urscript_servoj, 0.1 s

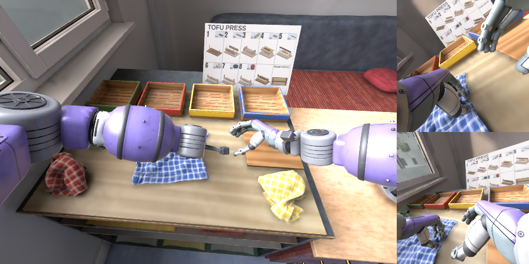R joints 102 61 -111 108 -1 -8 136, 505 -118 97, 0 74 -67, 100 0 0, 70, tips 15 4 124, 21 89 126, 4 89 126, -13 89 122. L joints 102 21 -108 99 31 -69 97, 513 -3 27, -1 -1 -100, -100 4 1, 16, tips 15 -29 125, 21 -61 125, 4 -59 125, -12 -52 122. Torso joints 405. Base. Head 0 50. Camera 172 0 540, 64 0 -77, 0 -100 0
servoj([1.7839, 1.0724, -1.9334, 1.8872, -0.0117, -0.1415, 2.3812]) # right
rq_move(69) # right
set_thumb([0.015, 0.004, 0.124]) # right
set_index([0.021, 0.089, 0.126]) # right
set_middle([0.004, 0.089, 0.126]) # right
set_ring([-0.013, 0.089, 0.122]) # right
servoj([1.7802, 0.3679, -1.8918, 1.7304, 0.5325, -1.1973, 1.6879]) # left
rq_move(213) # left
set_thumb([0.015, -0.029, 0.125]) # left
set_index([0.021, -0.061, 0.125]) # left
set_middle([0.004, -0.059, 0.125]) # left
set_ring([-0.012, -0.052, 0.122]) # left
set_torso([0.405])
set_base([0.000, 0.000, 0.0000])
set_head([0.0016, 0.8723])

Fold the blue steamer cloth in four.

servoj([1.7847, 1.0721, -1.9340, 1.8869, -0.0113, -0.1414, 2.3813]) # right
set_middle([0.004, 0.090, 0.126]) # right
set_ring([-0.013, 0.090, 0.122]) # right
servoj([1.7761, 0.3666, -1.8947, 1.7268, 0.5242, -1.1959, 1.6919]) # left
rq_move(237) # left
set_thumb([0.015, -0.034, 0.124]) # left
set_index([0.021, -0.057, 0.125]) # left
set_middle([0.004, -0.055, 0.125]) # left
set_ring([-0.012, -0.047, 0.122]) # left
set_head([0.0006, 0.8725])
